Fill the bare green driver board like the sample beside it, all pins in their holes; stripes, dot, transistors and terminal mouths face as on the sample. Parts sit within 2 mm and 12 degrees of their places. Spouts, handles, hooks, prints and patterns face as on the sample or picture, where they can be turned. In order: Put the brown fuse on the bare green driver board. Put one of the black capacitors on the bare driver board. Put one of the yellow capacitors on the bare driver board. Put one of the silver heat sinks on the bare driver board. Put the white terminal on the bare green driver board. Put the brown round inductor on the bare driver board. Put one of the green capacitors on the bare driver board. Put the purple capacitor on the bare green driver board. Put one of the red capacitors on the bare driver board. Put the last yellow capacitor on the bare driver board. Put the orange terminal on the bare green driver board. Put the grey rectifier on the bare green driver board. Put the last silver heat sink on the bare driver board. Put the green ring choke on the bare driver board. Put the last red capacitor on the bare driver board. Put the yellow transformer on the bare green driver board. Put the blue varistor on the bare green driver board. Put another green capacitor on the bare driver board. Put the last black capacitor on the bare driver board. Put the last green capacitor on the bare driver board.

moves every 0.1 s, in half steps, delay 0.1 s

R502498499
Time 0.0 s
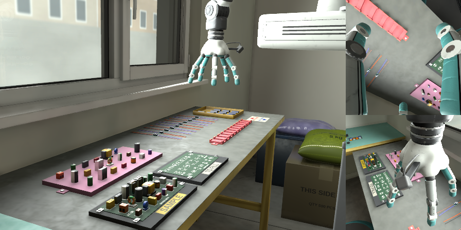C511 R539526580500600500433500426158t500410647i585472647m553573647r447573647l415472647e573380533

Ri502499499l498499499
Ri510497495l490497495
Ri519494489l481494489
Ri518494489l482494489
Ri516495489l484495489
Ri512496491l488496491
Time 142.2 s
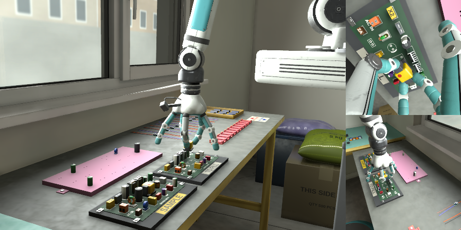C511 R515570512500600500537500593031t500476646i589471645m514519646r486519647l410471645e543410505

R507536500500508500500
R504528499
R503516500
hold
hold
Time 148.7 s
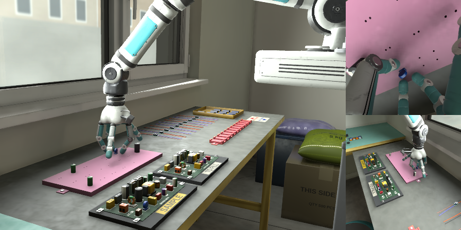C511 R454581529500600500405500532028t500478647i613464629m513518647r487518647l388463629e523445511

Rt500505500m497496500r503496500
Rt500505500m497496500r503495500
Rt500505500m497496500r503495500
Rt500505500m497496500r503495500
Rt500505500m497495500r504495500
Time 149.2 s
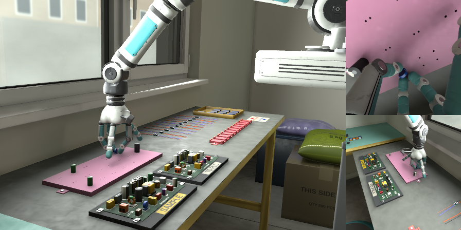C511 R454581529500600500405500532014t500486647i613464629m509513647r491512647l388463629e523445511

Rt500505500m497495500r504495500
Rt500505500m496495500r504495500
Rt500501499m498498499r503496500
Rt500506496i499500501m496495496r504495496l501500501
R503500500t500511493i494502505m493492493r507491492l503501503
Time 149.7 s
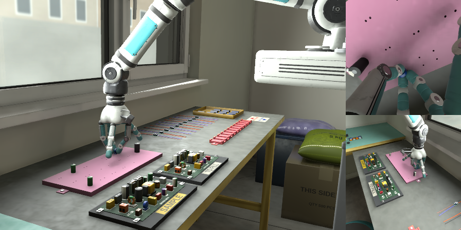C511 R454581529500600500405500532006t500489648i613464629m507509648r493508649l388463629e523445511

Rt500514491m492490492r509490490l505502505
Ri494502505r508490492l506502505
R503490500i494502505l506502505
R503480500i494502505l506502505
R503468500i494502504l506502504
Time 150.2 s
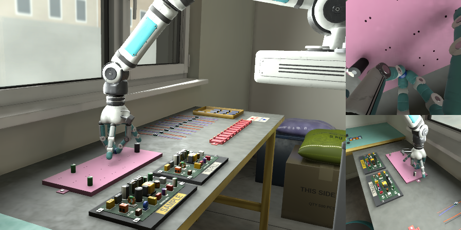C511 R454580529500600500405500532003t500491646i605466636m507508647r494507647l394466635e524444511

R503456500i494502504l506502504
R509454496i493502504l506502504
R522462489i493502504l507502504
R542476476500502500500t500512493i494502503l507502504
R567488462500504500500i495502503l507502504
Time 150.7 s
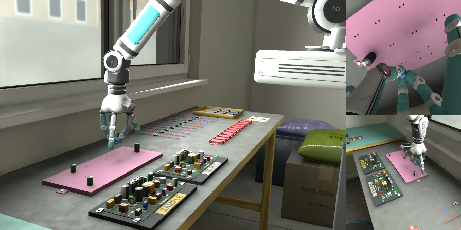C511 R457571528500600500405500533003t500491646i595469642m507508647r494507647l404469641e527434509

R587494449500504500500i496501502l506502503
R599498442499506498500
R602498440499506498500
R604498439500506500500
R604498439500504500500
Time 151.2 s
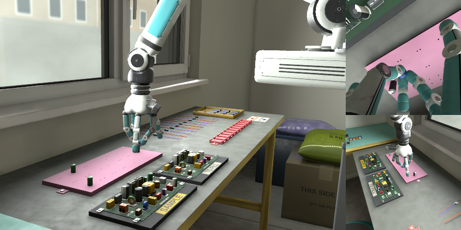C511 R480570514500600500407500537003t500491646i590471645m506508647r494507647l411471645e535419503

R604498439499504498500
R602498440499506498500
R602498440500506500500
R593504447500504500500
R575512456499504498500
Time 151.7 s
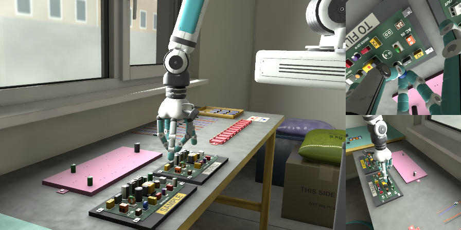C511 R507570498499600500409499541003t500491646i590471645m506508647r494507647l411471645e541411494

R551524471
R526534485
R511536494
R504530499
R503518500
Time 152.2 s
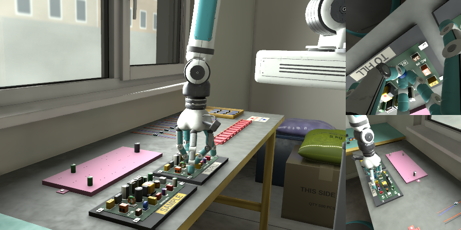C511 R516578492500600500410500543003t500491646i590471645m506508647r494507647l411471645e536416492

hold
hold
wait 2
R502500499
R500500497
R502502499
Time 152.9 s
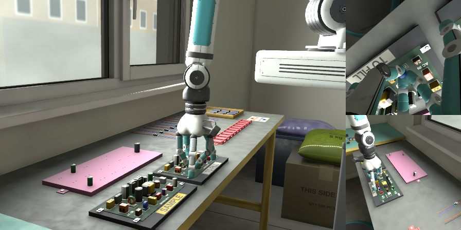C511 R516580492500600500410500543003t500491646i590471645m506508647r494507647l411471645e535417492

R503504500
R503506500
R502508499
hold
R503498500i499501500m494491494r509491493
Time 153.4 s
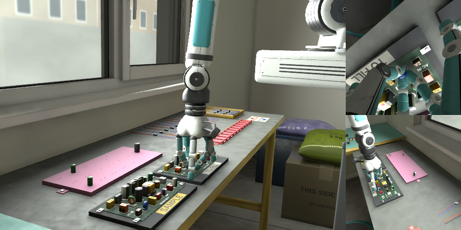C511 R516581492500600500410500543003t500491646i590471645m506508646r494507647l411471645e534418491

hold
hold
hold
hold
hold
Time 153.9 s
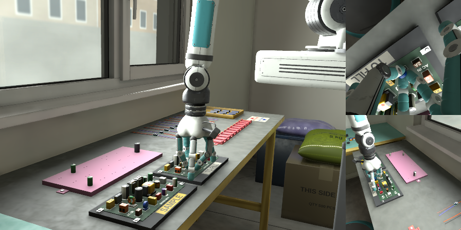C511 R516581492500600500410500543003t500491646i589472645m507508647r494508647l411471645e534418491

R501496502
R500498503
R498498501
R499498498
R502498496
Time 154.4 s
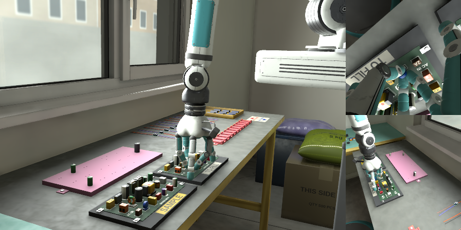C511 R516581492500600500410500543003t500491646i589471645m507508647r494508647l411471645e535418492

R504500495
R505500496
R507498500
R508498501
R506498505
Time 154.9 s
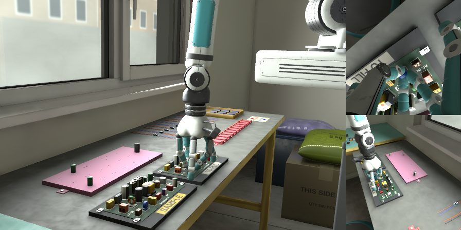C511 R517581491500600500410500543003t500491646i589471645m507508647r495508647l411471645e535418491

Rm492491493r508489492
R501498504
R500500503
R500500500
R502502499
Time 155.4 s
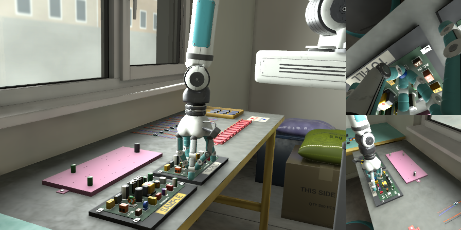C511 R516581492500600500410500543003t500491646i589471645m507508647r495508647l411471645e535418492

R502502499
R502502499
hold
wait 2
Rt500506496m496496497r504494496
Rt500501500m500499500r500499500
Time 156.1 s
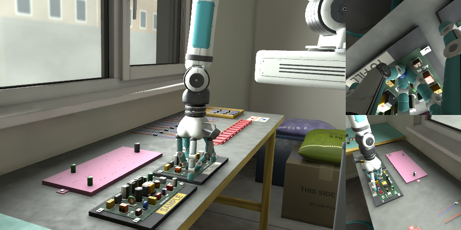C511 R516581492500600500410500543003t500491646i589471645m507508647r494508647l411471645e534418491

Rt500499500m500501500r500501500
Rm500501500r500501500
Rt500500499m500501499r500501499
Rt500499499i502499499m501501499r499501499l498500499
Rt500495499i503499499m503503499r497504499l497499499
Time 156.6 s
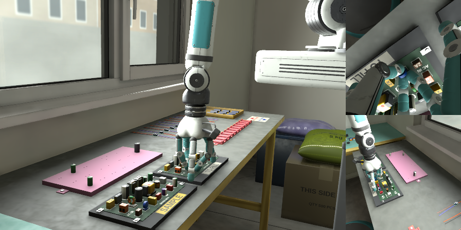C511 R516581492500600500410500543007t500489647i589471645m508510647r493509647l411471645e534418491

Rt500493500i513496493m503504500r496505500l488496494
Ri516495490r497504500l487496492
Rt500498500i515495490l487496491
R503494500i511496492m500501500l489496492
R503484500i508497494l490497492
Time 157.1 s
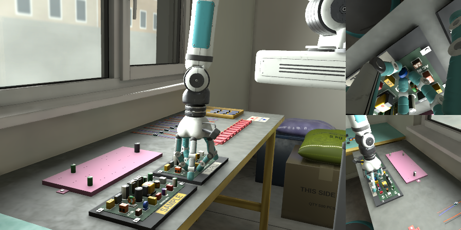C511 R516581492500600500410500543019t500482646i606466635m511514647r490514647l396466636e534418491

R500472500t500500501
R496464501501502502500i502499498
R479462499500508500500l498499498
R451468495500514500500
R417478490500522500500
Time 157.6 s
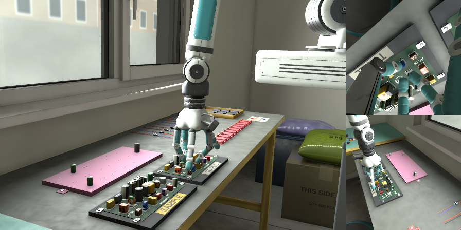C511 R513574491500600500411500546019t500482647i612464630m511514646r490514647l388464630e539412491

R390490488500530500500
R376498486500534500500
R372500487500534500500
R370498488498534501500
R370496488500536503500
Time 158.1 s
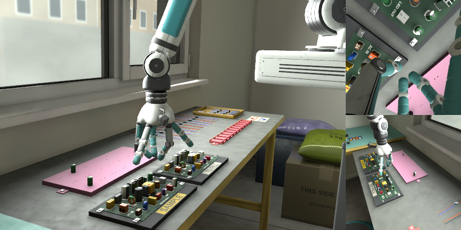C511 R482572488501600500428500569019t500483647i612463630m511514646r490514647l387463629e531422489

R372496487501536502500
R371498485501534502500
R375500487500532503500
R384502490500530503500
R400504491500528503500
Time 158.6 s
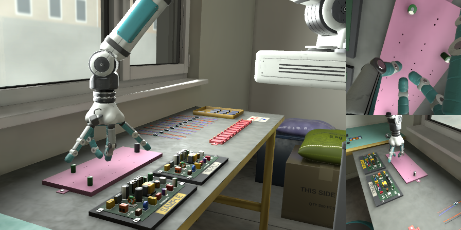C511 R448572484501600500453500588019t500483647i612463630m511514646r490514647l387463629e521442487

R421506492500522503500
R445508494500514503500
R472508496500506503500
R492506499
hold
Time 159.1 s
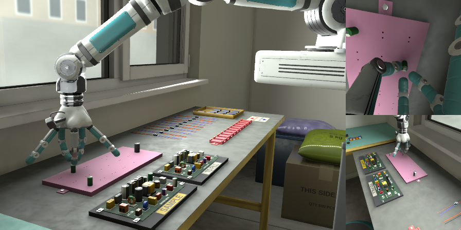C511 R432575483500600500466500594019t500483647i612463630m511514646r490514647l387463629e518457486

hold
hold
R503506500
R503516500
R503520500
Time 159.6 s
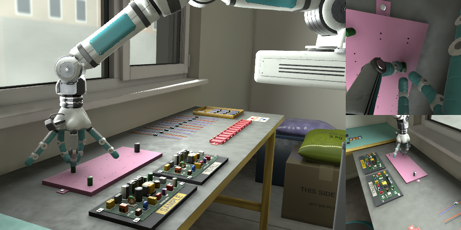C511 R432577483500600500466500594019t500483647i612463630m511514646r490514647l387463629e518458486

R502514499
R503506500
hold
R503498500
hold
Rt500503500m499499500r501499500
Rt500506500m497496500r503496500
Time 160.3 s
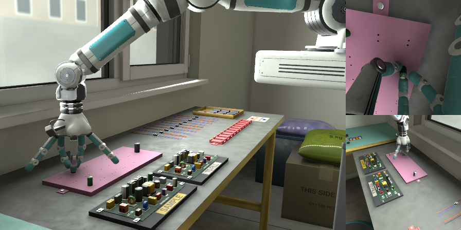C511 R432580483500600500466500594019t500483647i612463630m511514646r490514647l387463629e517460486

hold
Rt500506500m497496500r503496500
Rt500503500m497496500
Rt500504497m498498498r502497498
Rt500509494i498501502m495494495r505493495l504501504
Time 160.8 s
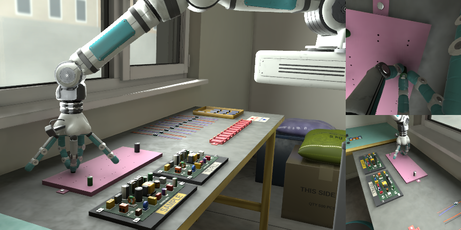C511 R432580483500600500466500594010t500488648i612463630m508511648r492511648l387463629e517460486

Rt500513491i495502505m493491492r507490492l506502505
R503494500500502500500t500513492i492503507r507490493l506502505
R503486500i493502506l506502505
R503474500500500500500i494502505l506502505
R504462499i495501504l506502505
